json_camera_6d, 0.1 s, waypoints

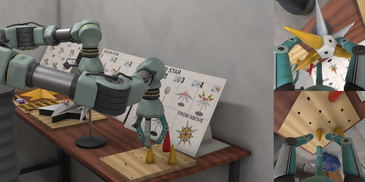R 44 166 1454, 0 97 25, 75 16 -64, 39, tips 0 -28 146, 24 14 146, -24 14 147. L -168 19 1623, 0 97 25, -41 -23 88, 107, tips 0 60 147, 53 -31 147, -54 -31 147. Base. Camera 595, 0 -97 -25
{"right": {"position": [0.044, 0.166, 1.454], "rotation": [0.665, -0.182, 0.724, 0.747, 0.164, -0.645], "gripper": 0.039, "thumb": [0.000, -0.028, 0.146], "index": [0.024, 0.014, 0.146], "middle": [-0.024, 0.014, 0.147]}, "left": {"position": [-0.168, 0.019, 1.623], "rotation": [-0.912, 0.100, -0.399, -0.411, -0.230, 0.882], "gripper": 0.107, "thumb": [0.000, 0.060, 0.147], "index": [0.053, -0.031, 0.147], "middle": [-0.054, -0.031, 0.147]}, "base": [0.000, 0.000, 0.000]}

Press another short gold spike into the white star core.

{"right": {"position": [0.044, 0.212, 1.466], "rotation": [0.671, -0.182, 0.719, 0.741, 0.165, -0.650], "gripper": 0.040, "thumb": [0.000, -0.027, 0.146], "index": [0.024, 0.014, 0.146], "middle": [-0.024, 0.013, 0.146]}, "left": {"position": [-0.167, 0.019, 1.623], "rotation": [-0.912, 0.100, -0.399, -0.411, -0.230, 0.882], "gripper": 0.101, "thumb": [0.000, 0.063, 0.147], "index": [0.047, -0.028, 0.147], "middle": [-0.049, -0.028, 0.147]}, "base": [0.000, 0.000, 0.001]}
